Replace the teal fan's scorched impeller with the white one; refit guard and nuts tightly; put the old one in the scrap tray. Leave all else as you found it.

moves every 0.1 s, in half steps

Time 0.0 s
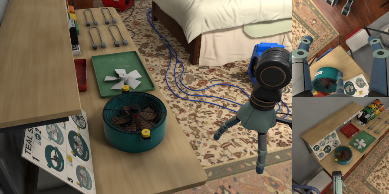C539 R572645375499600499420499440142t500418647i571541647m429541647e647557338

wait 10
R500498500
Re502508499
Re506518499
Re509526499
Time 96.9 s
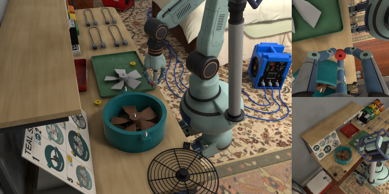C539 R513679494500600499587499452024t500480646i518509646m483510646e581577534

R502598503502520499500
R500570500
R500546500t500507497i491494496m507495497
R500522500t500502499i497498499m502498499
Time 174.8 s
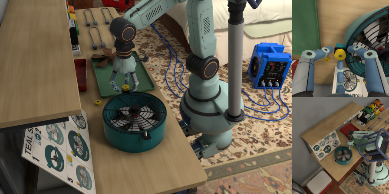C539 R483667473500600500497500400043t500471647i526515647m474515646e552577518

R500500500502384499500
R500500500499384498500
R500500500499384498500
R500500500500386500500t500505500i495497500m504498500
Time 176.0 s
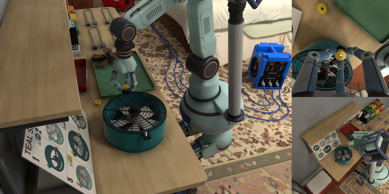C539 R483667473500600500594500534027t500480647i520512647m482511647e552577518

R500500500500510500500t500508496i489493495m508495496
R500500500500550500500t500514495i482489492m513492493
R500500500500594500500t500513496i484491493
R500500500501614502500t500514494i483490491m514490491
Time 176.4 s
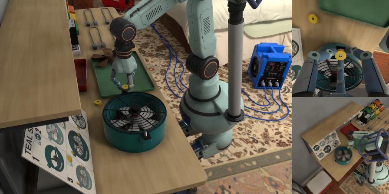C539 R483667473500600500599500488023t500481646i518510646m484511646e552577518

R500500500501620502500t500516493i480489490m517488490
R500500500500622500500t500518491i478487487m519487487
R500500500498620501500t500520490i476486485m521486486
R500500500498618501500t500522488i474485483m523484484
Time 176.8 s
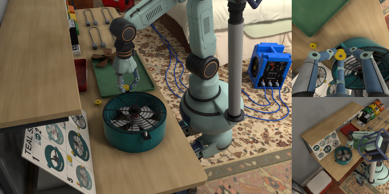C539 R483667473500600500553500415022t500481646i517510646m484510646e552577518

R500500500500620500500
R499500498500620500500
R501500497500620500500
R502500499499620503500
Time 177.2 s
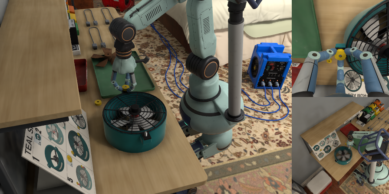C539 R483667473500600500467501406022t500481646i516510646m484510646e552578518

R499500498499618503500
R499500498498620501500
R499500498498618501500
R499500498500622500500
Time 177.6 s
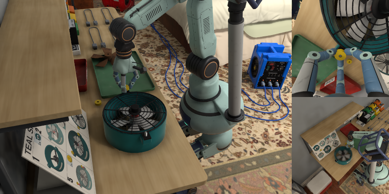C539 R483667473500600500406500467022t500481646i516511646m484510646e552577518

R499500498500620500500
R499500498499618503500
R499500498499618503500i476484484
R499500498501620502500
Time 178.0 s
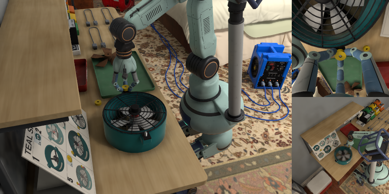C539 R483667473500600500415500553022t500482646i516511646m484510646e552577518

R499500498500620500500
R499500498499620503500
R499500498499620503500
R499500498501620502500
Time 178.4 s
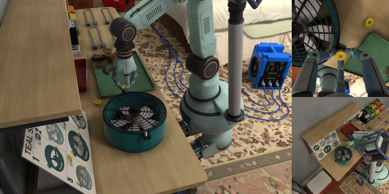C539 R483667473500600500489500599022t500482646i516511646m484510646e552577518

R500500500500618500500
R500500500500618500500
R500500500501610502500t500517492i481487489m518488489
R500500500501568502500t500506498i493495497m506496497
